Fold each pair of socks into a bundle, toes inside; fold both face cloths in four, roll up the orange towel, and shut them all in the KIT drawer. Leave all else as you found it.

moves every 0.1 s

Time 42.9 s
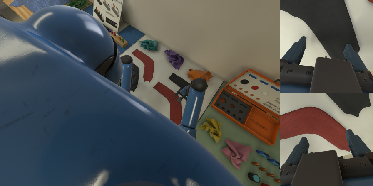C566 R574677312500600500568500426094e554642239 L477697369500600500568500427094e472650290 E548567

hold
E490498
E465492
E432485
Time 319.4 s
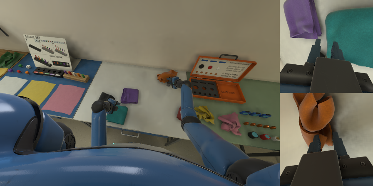C558 R564691403470564570525576441033e565636286 L457683335524587544460550423029e450649231 E510558

R498500504
R497501506
R496500507
R496499507
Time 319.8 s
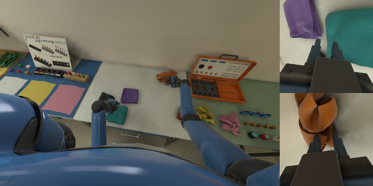C558 R563691406470564570525577441033e565634288 L457682335524587544460550423029e450649231 E510558

R496499507
R496498507
R497496507
R498495505
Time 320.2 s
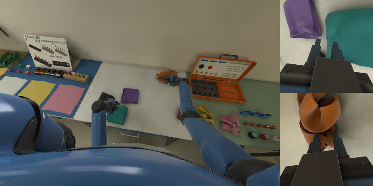C558 R561690409470564570525577441033e565632292 L457683335524587544460550423029e450649231 E510558

R499493505
R498493505
R497494505
R497496505
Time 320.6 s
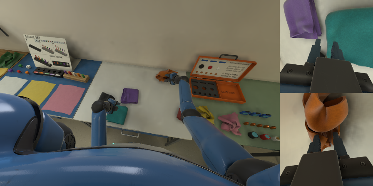C558 R560688411470564570525577441033e565630294 L457683335524587544460550423029e450649231 E510558

R498497504
R499497503
hold
hold
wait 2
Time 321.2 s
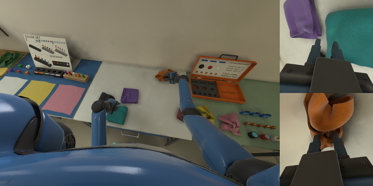C558 R560687413470564570525576441033e565629295 L457683335524587544460550423029e450649232 E510558

hold
R500500499501500500500
R500500499503500501500
R501499498504500502500
R501498498506500503500
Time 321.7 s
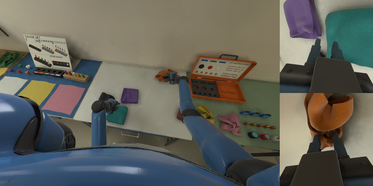C558 R560687412469561572524579444033e565631293 L457683335524587544460550423029e450649231 E510558

R501499498508500503500
R500500498509500504500
R500498499510500504500
R500498499510500504500
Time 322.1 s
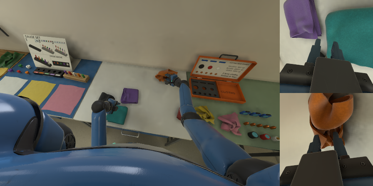C558 R560687412466551579520586453033e565633290 L457682335524587544460550423029e450649232 E510558

R500498500510500504500
R500497500509500504500
R499498501507500503500
R499498503505501502500
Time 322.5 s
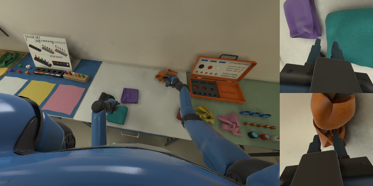C558 R560686412463537586515593466033e566634289 L457682335524587544460550423029e450649232 E510558

R497498506
R496498508
R497497508
R497496506
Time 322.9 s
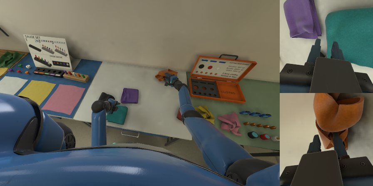C558 R559685415464534587514594468033e566631293 L457683335524587544460550423029e450649231 E510558

R497495506
R497495506
R498496506
R498497505
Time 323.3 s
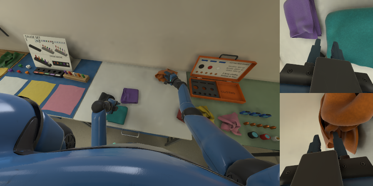C558 R558683417464534587514594468033e566629295 L457682335524587544460550423029e450649232 E510558

R498498503
hold
R500499501
hold
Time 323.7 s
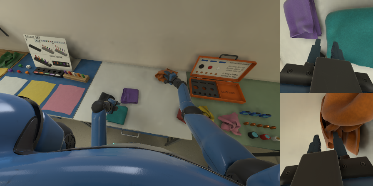C558 R557682418464535587513594468033e566628296 L457683335524587544460550423029e450649231 E510558

hold
hold
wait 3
R499500502499500500500
R499500505498501499500
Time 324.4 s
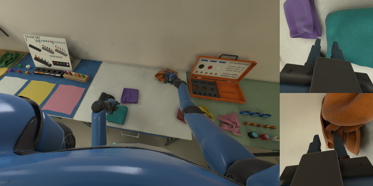C558 R557683419464535586513594468033e566627297 L457682335524587544460550423029e450649232 E510558

R498500507497502498500
R498500507496503499500
R498500507496503499500
R499500505497502499500
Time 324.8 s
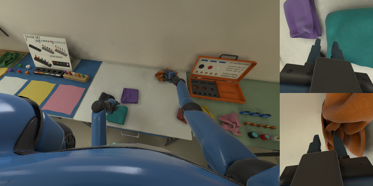C558 R556683422468540586514592462033e564624300 L457683335524587544460550423029e450649231 E510558

R500499503498501499500
hold
hold
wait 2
R500500500500500500494
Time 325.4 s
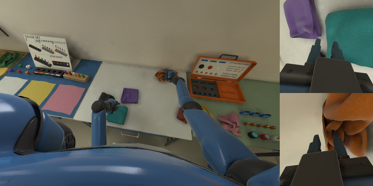C558 R556683423469542585515591460033e564623301 L457683335524587544460550423029e450649231 E510558

hold
hold
hold
R499500500500500500493
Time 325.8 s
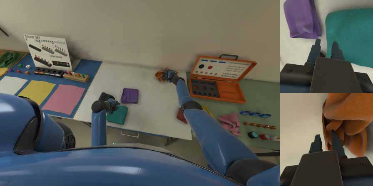C558 R556683423469542585515591460027e564623301 L457683335524587544460550423029e450649231 E510558

hold
hold
R500500499500500500493
hold
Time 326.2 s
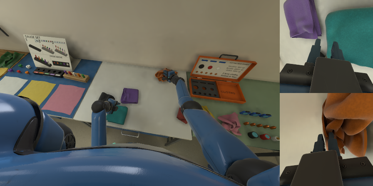C558 R556683423469542585515591460013e564623301 L457683335524587544460550423029e450649231 E510558

hold
R500499500500500500494
hold
R500500500500500500504
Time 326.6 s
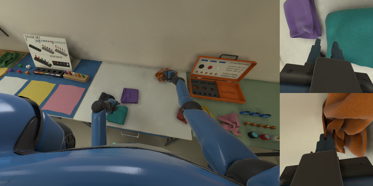C558 R556683423469542585515591460004e564623301 L457683335524587544460550423029e450649231 E510558

R500500500500500500495
R500500500
hold
hold
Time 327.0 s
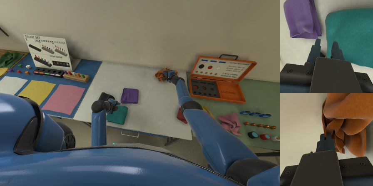C558 R556683423469542585515591460003e564623301 L457683335524587544460550423029e450649231 E510558

hold
hold
R500498500e500498500 L500498500
R500492500e500492500 L500493500e500493500
R500485500e500485500 L500485500e500485500
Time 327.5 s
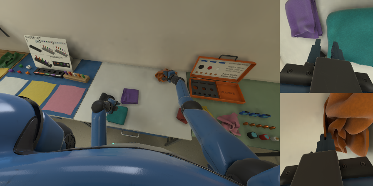C558 R556683423469542585515591460003e564623301 L457682335524587544460550423029e450649231 E510558

R500478499e500484497 L500478500e500481500
R500473499e499487493 L500474499e500480501
R500476499e499485496 L500476499e500480501
R500479499e500481499 L500479500e500480500
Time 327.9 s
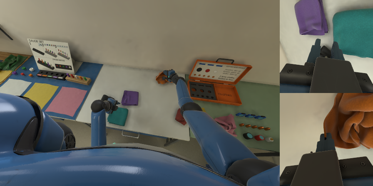C558 R556681423469542585515591460003e564626300 L457681335524587544460550423029e450651232 E510558

R500480500e500479500 L500481500e500479500
R500480500e500479501 L500481500e500480500
R500481500e500479501 L500481500e500480500
R500484500e501476504 L500485500e500480499
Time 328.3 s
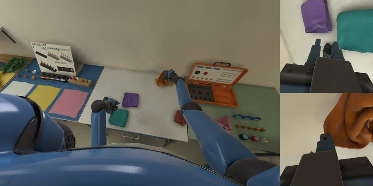C558 R556682423469542585515591460003e564625300 L457681335524587544460550423029e450651232 E510558

R500491500e501481505 L500492500e500485498
Re500492502
hold
L500499500
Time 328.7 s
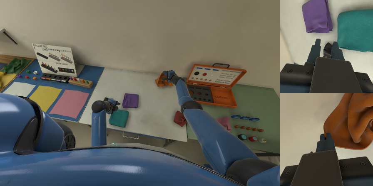C558 R556683423469542585515591460003e564623302 L457683335524587544460550423029e450649231 E510558

R500499500
hold
R500498499
R500498499501500499500 L501499500
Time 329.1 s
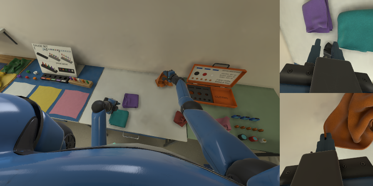C558 R556683423469542585515591460003e564623301 L457683335524587544460550423029e450649232 E510558

R499498498501499498500 L501499500500500499500
R499496498501498497500 L502498500499499498500
R499494498501498496500 L503498501499499497500
R499493496501498494500 L503498501499499497503
